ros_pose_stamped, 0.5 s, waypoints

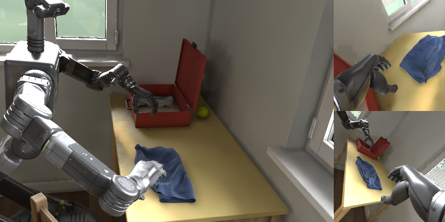R 380 -562 204, 33 43 -84, 45 71 54, 59, tips 15 10 125, 21 84 126, 4 84 125, -13 84 122, -28 86 109. L 467 14 153, 16 -26 -95, -87 42 -26, 59, tips 15 -10 124, 21 -84 126, 4 -84 125, -13 -84 122, -28 -87 109. Base. Camera 225 -1330 818, 22 88 -43, 97 -21 8
right_pose: {position: {x: 0.3795, y: -0.5623, z: 0.2039}, orientation: {x: 0.271, y: 0.920, z: 0.265, w: 0.101}}
right_gripper: {position: 0.0592}
right_thumb: {thumb_x: 0.0149, thumb_y: 0.0096, thumb_z: 0.1246}
right_index: {index_x: 0.0210, index_y: 0.0837, index_z: 0.1255}
right_middle: {middle_x: 0.0038, middle_y: 0.0840, middle_z: 0.1252}
right_ring: {ring_x: -0.0129, ring_y: 0.0842, ring_z: 0.1217}
right_little: {little_x: -0.0278, little_y: 0.0863, little_z: 0.1094}
left_pose: {position: {x: 0.4671, y: 0.0139, z: 0.1527}, orientation: {x: 0.518, y: -0.841, z: 0.155, w: 0.003}}
left_gripper: {position: 0.0595}
left_thumb: {thumb_x: 0.0148, thumb_y: -0.0096, thumb_z: 0.1245}
left_index: {index_x: 0.0211, index_y: -0.0843, index_z: 0.1257}
left_middle: {middle_x: 0.0041, middle_y: -0.0839, middle_z: 0.1252}
left_ring: {ring_x: -0.0127, ring_y: -0.0843, ring_z: 0.1216}
left_little: {little_x: -0.0278, little_y: -0.0867, little_z: 0.1092}
base: {forward: 0.0000, left: 0.0000, turn_left: 0.000}

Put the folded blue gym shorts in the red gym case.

right_pose: {position: {x: 0.3621, y: -0.5335, z: 0.1425}, orientation: {x: 0.226, y: 0.933, z: 0.277, w: 0.044}}
right_gripper: {position: 0.0596}
right_thumb: {thumb_x: 0.0150, thumb_y: 0.0100, thumb_z: 0.1245}
right_index: {index_x: 0.0209, index_y: 0.0839, index_z: 0.1255}
right_middle: {middle_x: 0.0038, middle_y: 0.0837, middle_z: 0.1253}
right_ring: {ring_x: -0.0129, ring_y: 0.0844, ring_z: 0.1217}
right_little: {little_x: -0.0277, little_y: 0.0862, little_z: 0.1094}
left_pose: {position: {x: 0.4670, y: 0.0141, z: 0.1528}, orientation: {x: 0.518, y: -0.841, z: 0.155, w: 0.003}}
left_gripper: {position: 0.0593}
left_middle: {middle_x: 0.0039, middle_y: -0.0835, middle_z: 0.1253}
left_ring: {ring_x: -0.0127, ring_y: -0.0844, ring_z: 0.1216}
left_little: {little_x: -0.0277, little_y: -0.0867, little_z: 0.1092}
base: {forward: 0.0001, left: 0.0000, turn_left: 0.000}
